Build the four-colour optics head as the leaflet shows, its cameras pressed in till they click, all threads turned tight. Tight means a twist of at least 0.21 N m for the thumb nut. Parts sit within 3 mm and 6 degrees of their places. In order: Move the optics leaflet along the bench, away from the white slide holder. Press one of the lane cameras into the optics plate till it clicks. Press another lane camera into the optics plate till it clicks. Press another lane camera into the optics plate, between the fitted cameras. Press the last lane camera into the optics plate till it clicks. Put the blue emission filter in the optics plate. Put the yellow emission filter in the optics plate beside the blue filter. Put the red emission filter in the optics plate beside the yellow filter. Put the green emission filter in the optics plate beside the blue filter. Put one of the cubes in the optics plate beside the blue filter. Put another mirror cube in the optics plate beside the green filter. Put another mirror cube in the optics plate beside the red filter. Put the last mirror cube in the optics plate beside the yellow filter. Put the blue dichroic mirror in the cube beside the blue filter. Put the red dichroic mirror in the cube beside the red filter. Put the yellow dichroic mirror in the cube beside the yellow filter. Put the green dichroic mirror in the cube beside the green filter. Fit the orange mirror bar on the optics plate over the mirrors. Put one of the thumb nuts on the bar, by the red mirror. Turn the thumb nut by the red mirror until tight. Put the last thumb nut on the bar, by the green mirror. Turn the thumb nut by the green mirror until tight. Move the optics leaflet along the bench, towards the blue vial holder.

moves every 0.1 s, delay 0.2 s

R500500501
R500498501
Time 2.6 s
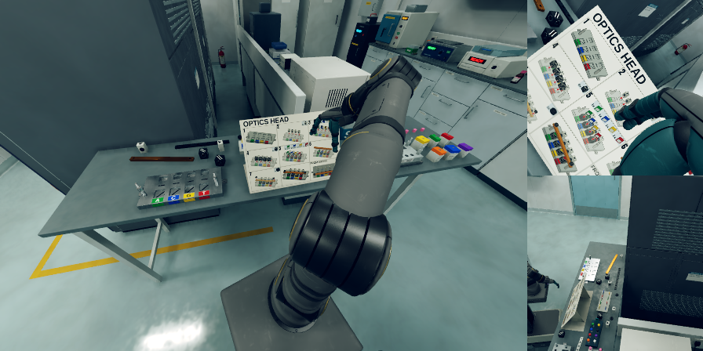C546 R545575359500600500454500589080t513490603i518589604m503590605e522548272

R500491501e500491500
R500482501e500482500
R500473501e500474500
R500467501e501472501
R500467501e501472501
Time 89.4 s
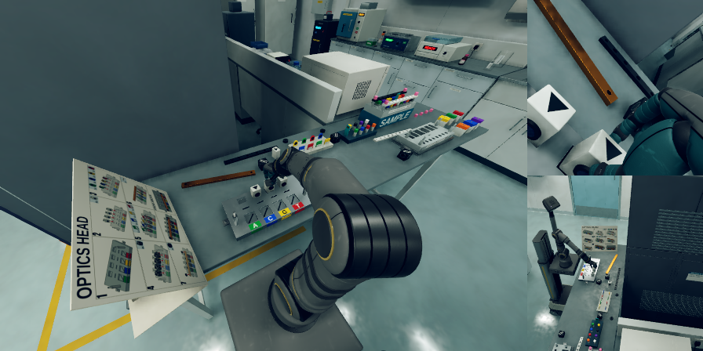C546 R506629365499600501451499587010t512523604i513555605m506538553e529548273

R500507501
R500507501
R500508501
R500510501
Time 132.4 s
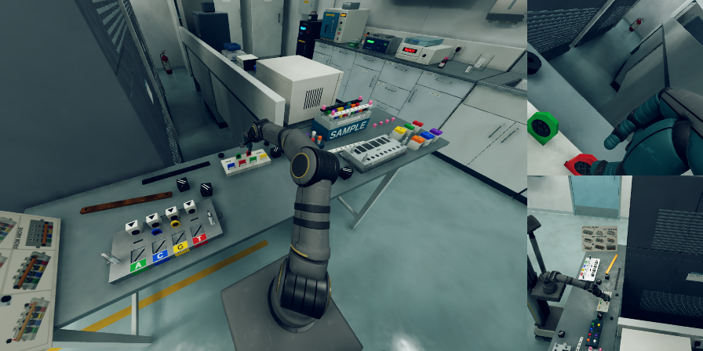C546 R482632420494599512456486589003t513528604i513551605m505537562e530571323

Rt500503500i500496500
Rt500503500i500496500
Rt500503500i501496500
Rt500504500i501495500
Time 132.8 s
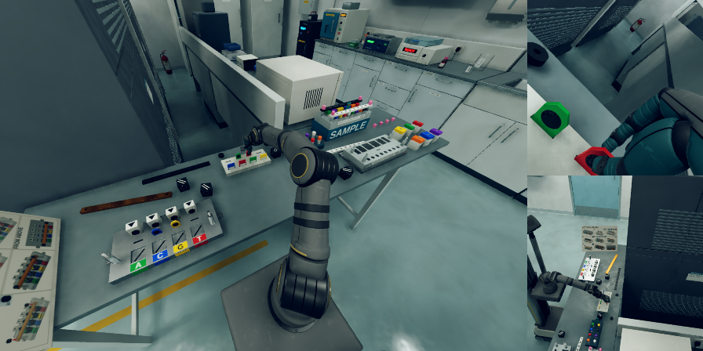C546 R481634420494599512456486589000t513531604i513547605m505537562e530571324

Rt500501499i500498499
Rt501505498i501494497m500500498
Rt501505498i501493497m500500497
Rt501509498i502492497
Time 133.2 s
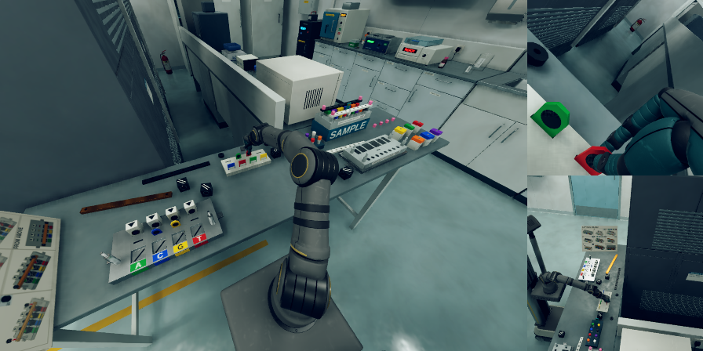C546 R481634420494599512456486589000t513532604i514545606m505536562e530571324

Ri501493498m500500497
Rm500500497
Ri501492497
Rm500500497
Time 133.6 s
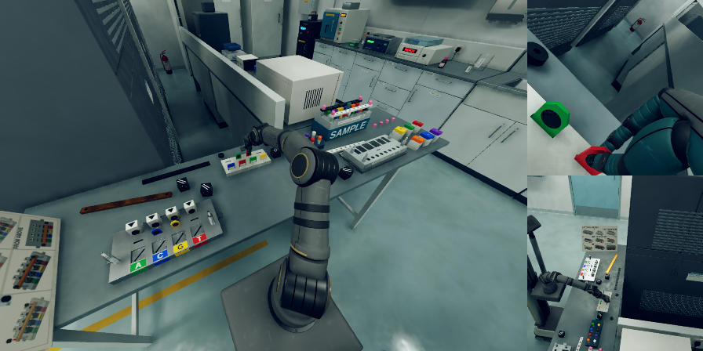C546 R481634420494599512456486589000t513533604i514545606m505537559e530571324

R500498500
R500489500
R500477499
R499463496m500501499
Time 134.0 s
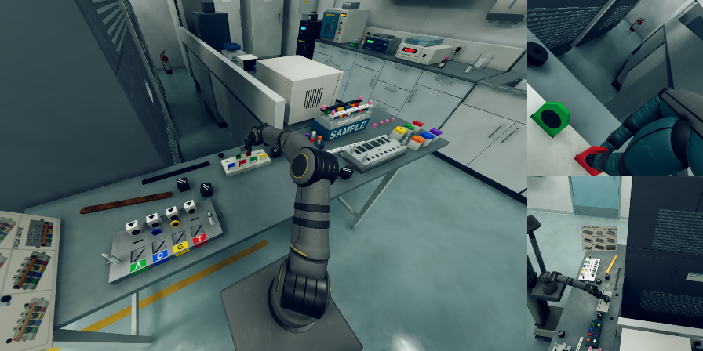C546 R481634420494599512456486589000t513533605i514545606m505537555e530571324

R495454491e501486486
R489452478500501500500e499478477
R482455464
R476465450
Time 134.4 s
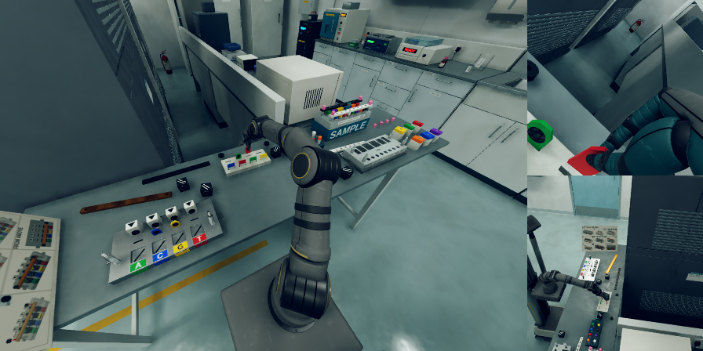C546 R480620418494599513456486589000t513533605i514545606m505538554e530566319

R473476443500501500500
R471487439
R470493438
R470497437
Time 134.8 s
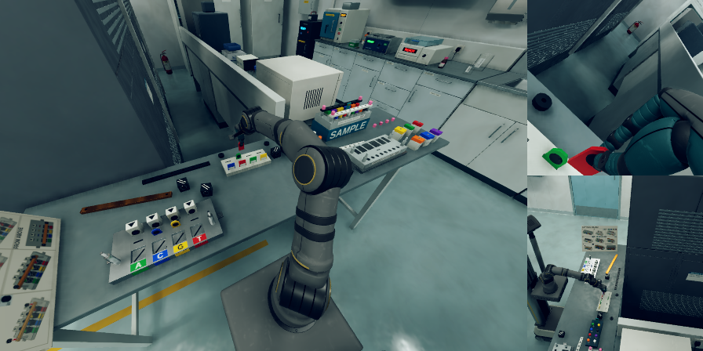C546 R472610400494599514458485589000t513533605i514545606m505538554e527555304

R470499437500500501500
R470500437
R470501437
R470501437499501500500
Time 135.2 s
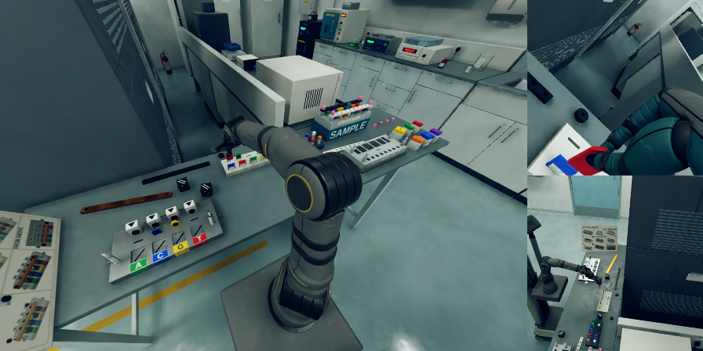C546 R462609379493599514458484589000t513533605i514545606m505538554e521549286

R470501437
R470502437
R470504438500500500500
R471509439
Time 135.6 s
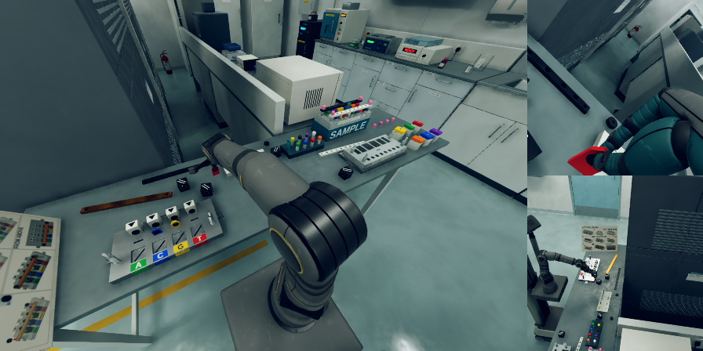C546 R453610360493599514459484590000t513533605i514545606m505538554e515549268

R471516441500501500500
R475528448
R479538457e489510477
R487541472e490506490
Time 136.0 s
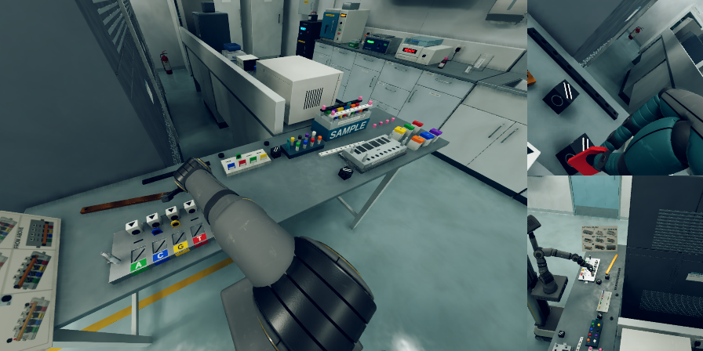C546 R444613340493599515459484590000t513533605i514545606m505538554e512552254

R493536485e491503499
R498524494e494500503
hold
R500504500
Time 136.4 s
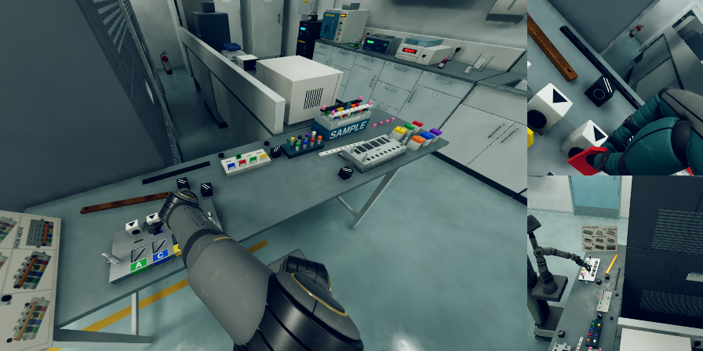C546 R439626330493599515460484590000t513533605i514545606m505538554e508554251

hold
hold
hold
Rt502508498
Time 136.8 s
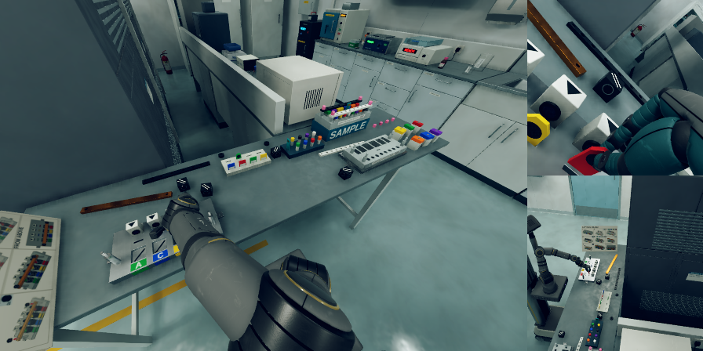C546 R439628330493599514459484590000t513533605i514545606m505538554e508554252

hold
R501499502
hold
R500499502
hold
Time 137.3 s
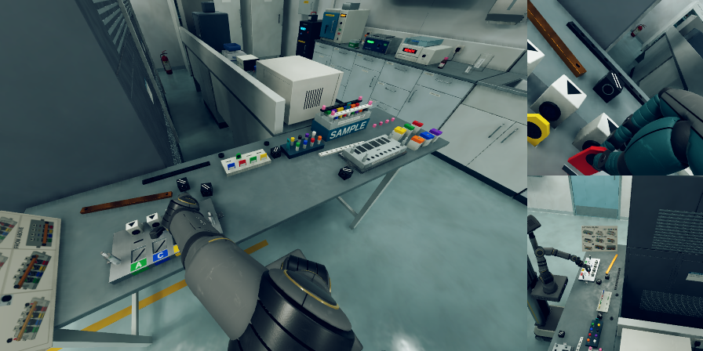C546 R439628330493599514459484590000t513533605i514545606m505538554e508554252

hold
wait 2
R501500501498501499500
R502501501496502497500
R502501501495503496500
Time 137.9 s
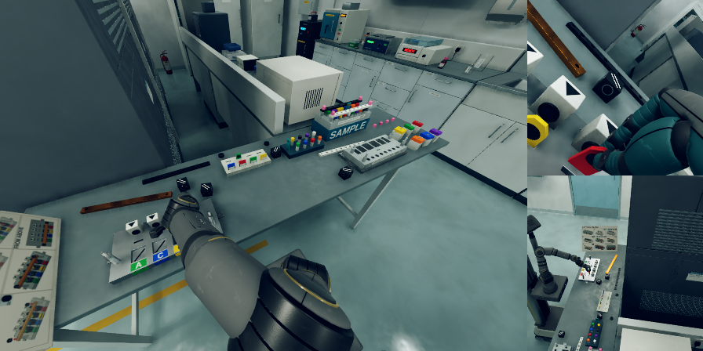C546 R439627330494599513460485590000t513533605i514545606m505538554e508554252

R502501501494502496500
R501501501496502497500
R501502501
R500503501
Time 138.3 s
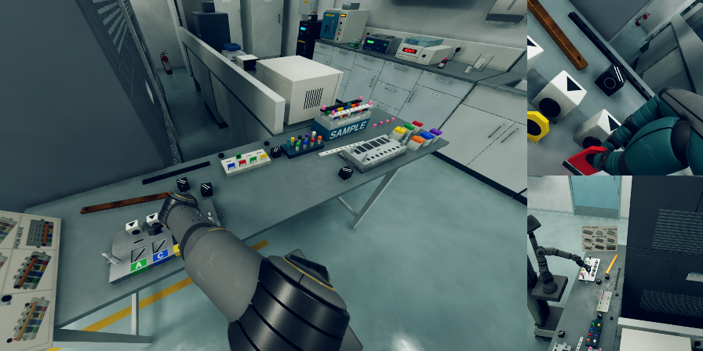C546 R440628330498600508461491592000t513533605i514545606m505538554e508553255

R500504501
R500504501
R501505501
R501505501
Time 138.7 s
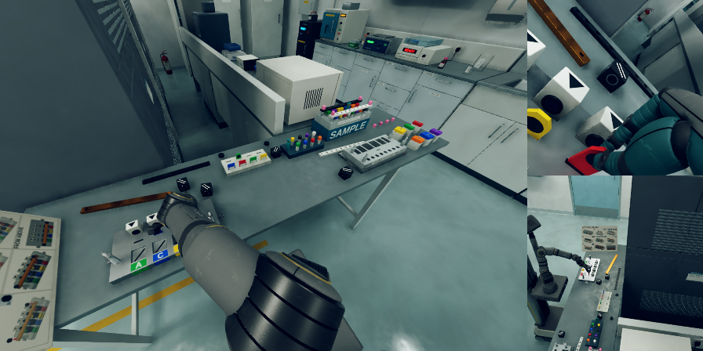C546 R440629330499600508462492592000t513533605i514545606m505538554e507553256

R501506501
R500506501
R500506501
R501506501
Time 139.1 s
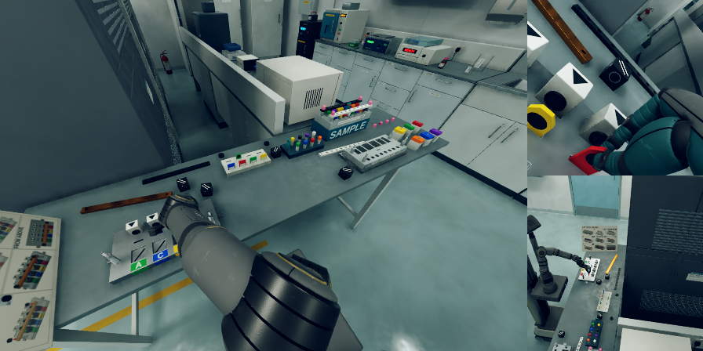C546 R440631330499600508462492592000t513533605i514545606m505538554e506553256

R501506501
hold
hold
hold
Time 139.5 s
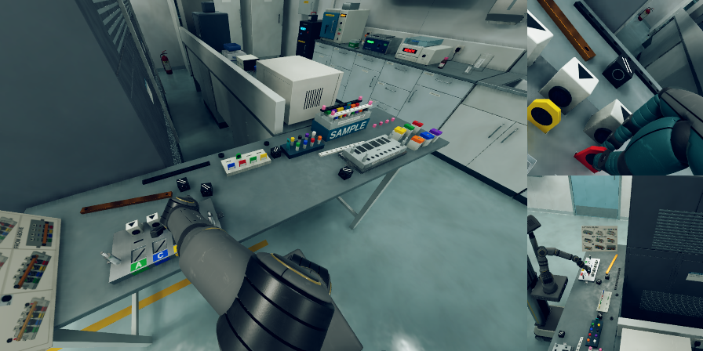C546 R440633330499600508462492592000t513533605i514545606m505538554e505554256

R501500501502500501500t502506498i501494498
R501499500504500501500t501502499i500498499
Rt500499500i500501500
R500499500502500501500t500499500i500501500
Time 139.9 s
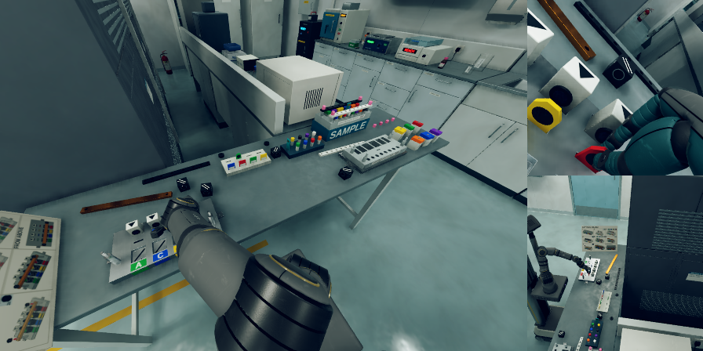C546 R440633330498599511462489592000t514533605i514546606m505538554e505554254

R500500501t500498500i500502500
Rt500497500i500502500
Rt500494500i499505500m500500501
Rt500496500m500498503
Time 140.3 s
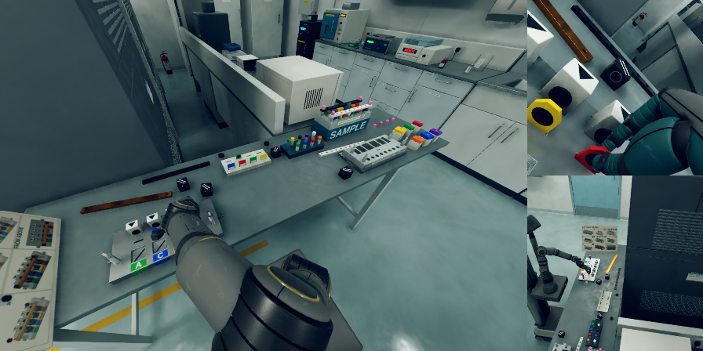C546 R440633330497599512462488592000t513531605i514547606m505538554e504555253

Rm500500503
Rm500500502
R501500501m500499503
Rm500499504
